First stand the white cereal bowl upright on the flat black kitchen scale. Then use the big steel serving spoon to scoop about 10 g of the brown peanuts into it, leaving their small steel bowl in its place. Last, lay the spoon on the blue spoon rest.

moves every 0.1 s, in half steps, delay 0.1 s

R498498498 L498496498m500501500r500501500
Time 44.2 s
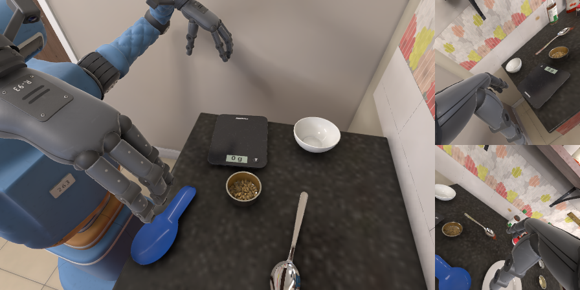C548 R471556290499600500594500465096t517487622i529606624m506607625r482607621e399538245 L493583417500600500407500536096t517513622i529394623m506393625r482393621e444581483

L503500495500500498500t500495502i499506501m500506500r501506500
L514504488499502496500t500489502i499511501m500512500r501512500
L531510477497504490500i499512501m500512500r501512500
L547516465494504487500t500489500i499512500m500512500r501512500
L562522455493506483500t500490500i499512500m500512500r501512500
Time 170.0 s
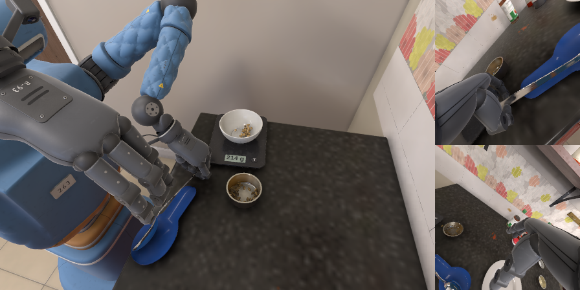C548 R471556290499600500594500465096t517487622i529606624m506607625r482607621e399538245 L484634346504600509410500543000t518464607i525447608m506456566r487458558e477550421

L508496497
L502498500500502500500i500502499
hold
L498498500i500503499
hold
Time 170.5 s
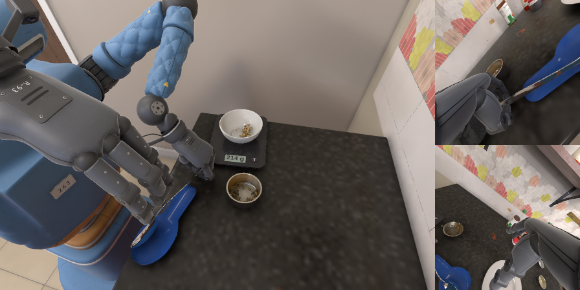C548 R471556290499600500594500465096t517487622i529606624m506607625r482607621e399538245 L486634345504600508411500546000t518463607i524447608m506456566r487458558e477551422

hold
Lt500497499
L496498499e499496492
hold
hold
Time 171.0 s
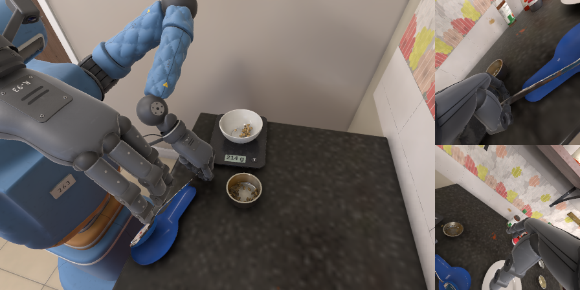C548 R471556290499600500594500465096t517487622i529606624m506607625r482607621e399538245 L485634345504600508411500546000t517463607i524448608m506456566r487458558e477551422

hold
L498498500503500508500
L498498500506498515500
L500498500509498519500
L500500500511498521500
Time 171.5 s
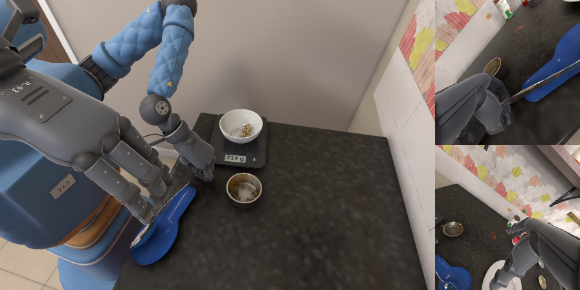C548 R471556290499600500594500465096t517487622i529606624m506607625r482607621e399538245 L485634345496599511411492545000t517463607i524448608m506456566r487458558e477551421

L500502500511498523500
L498502500509498523500
L498500500509498523500
L498502500509498521500
L498504500506500515500
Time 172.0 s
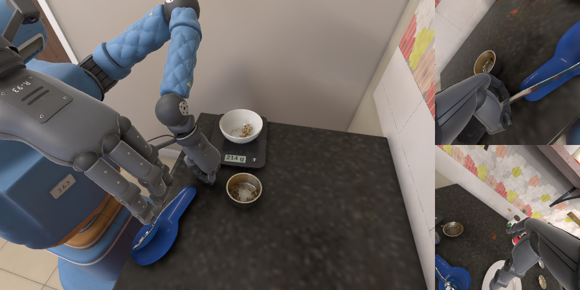C548 R471556290499600500594500465096t517487622i529606624m506607625r482607621e399538245 L485635345475594521415468541000t517463607i524448608m506456566r487458558e478553420

L498506500505500509500
hold
L498500500500500502500
hold
hold
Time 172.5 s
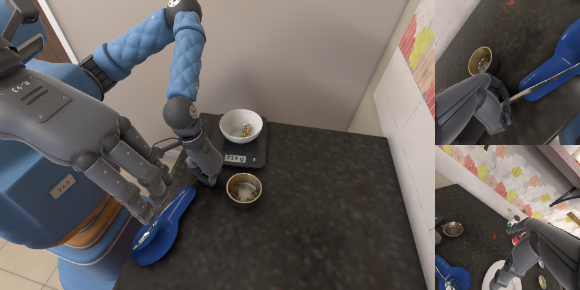C548 R471556290499600500594500465096t517487622i529606624m506607625r482607621e399538245 L484636345468592524417461540000t517463607i524448608m506456566r487458558e479555418

L498498502500500498500
L498498502497500494500t500499500i500501500e498496498
L500498502495500491500t500501500i500499500e496494501
L498498500494502485500t500502500i500498500
L498498500491502481500t500502500i500498500
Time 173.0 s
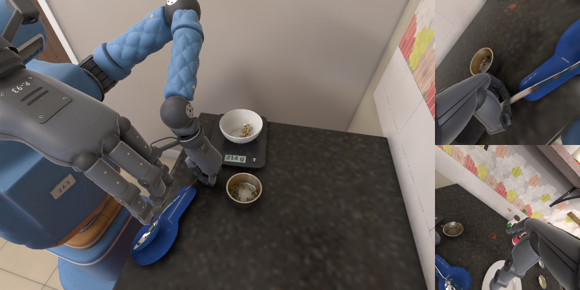C548 R471556290499600500594501465096t517487622i529606624m506607625r482607621e399538245 L485636345473594521415467541000t517464607i524447608m506456566r487458558e479554419

L498496500489502477500t500503500i500497500
L498496502487502478500t500506500i501493500m500500501r500500501
L498496500489502481500t500513502i501486500m500500505r500501505
L498496500494500489500t501516501i502482499m500500506r500501505
Lt500510501i501489500m500500506r500501505
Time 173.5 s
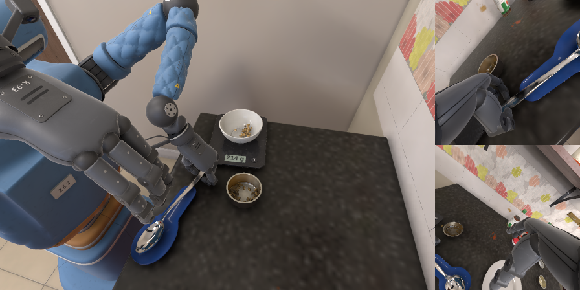C548 R471556290499600500594500465096t517487622i529606624m506607625r482607621e399539245 L485636345492599512412487545012t517474608i526435608m506456569r487459561e477552421

L498498500t500501499i500497500m500500504r500501504
Li500502501m500500503r500501504
hold
Lt500499500
L498498502
L500498502
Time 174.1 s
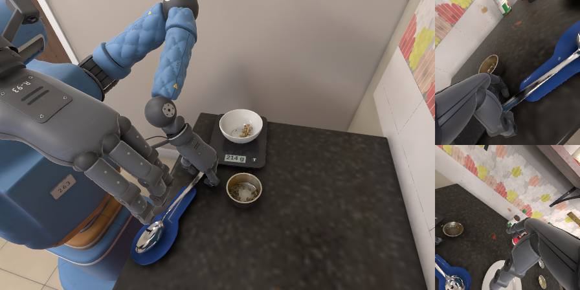C548 R471556290499600500594500465096t517487622i529606624m506607625r482607621e399539245 L485636345492599512411488545018t517478607i526430609m506456574r487460567e477552421

hold
hold
hold
L498488502t500506500i501494500e496492501
L498474502
L498464500
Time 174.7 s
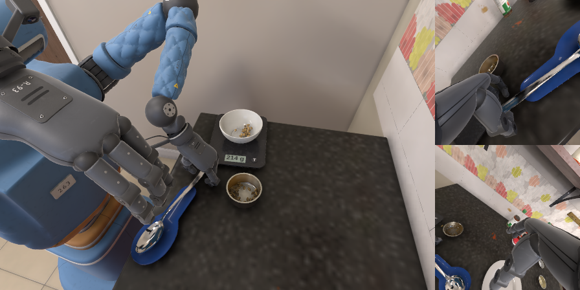C548 R471556290499600500594501465096t517487622i529606624m506607625r482607621e399538245 L486636345492599512411488545020t517479608i526428609m506456574r487460567e477551421

L498454500
L498436500
L498420500e478472517
L498414500e476470516
L498418500e484482514
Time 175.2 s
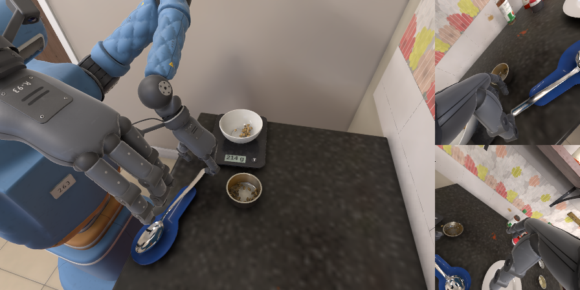C548 R471556290499600500594501465096t517487622i529606624m506607625r482607621e399538245 L485621345492599512411488545027t517484608i527424609m506456574r487460567e472545426

L498438500e499504510
L498460500
L498480500
hold
hold
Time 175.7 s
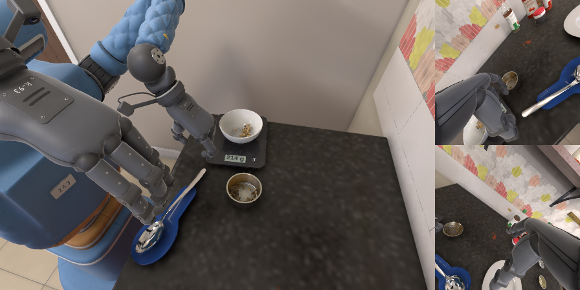C548 R472556290499600500594501465096t517487622i529606624m506607625r482607621e399538245 L485607345492599512412488545027t517484608i527424609m506456574r487460567e470543429

hold
hold
hold
hold
hold
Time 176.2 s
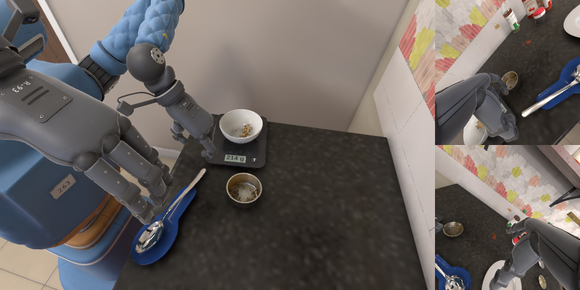C548 R471556290499600500594500465096t517487622i529606624m506607625r482607621e399538245 L485607345492599512411488545027t517484608i527424609m506456574r487460567e470543429

hold
hold
hold
hold
hold
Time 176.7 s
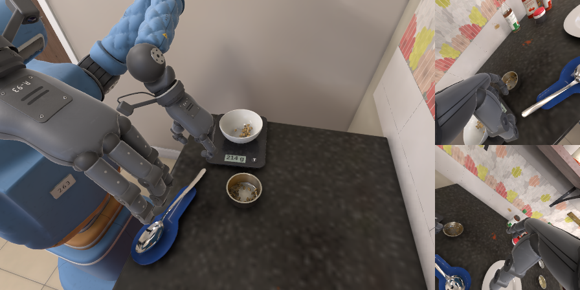C548 R471556290499600500594500465096t517487622i529606624m506607625r482607621e399538245 L485607345492599512411488545027t517484608i527424609m506456574r487460567e470543429

done
